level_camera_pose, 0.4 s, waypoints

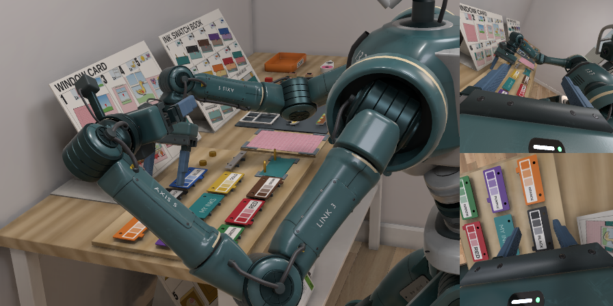R -164 578 1309, -16 90 -41, -93 0 36, 65. L -131 341 1027, 31 7 95, 90 -33 -27, 110. Base. Camera 652, -2 37 93, 100 5 0
R459645577484590459407500536065 L467585507531507595590467473110 B500500500

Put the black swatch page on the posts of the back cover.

R458654578483589459407500537065
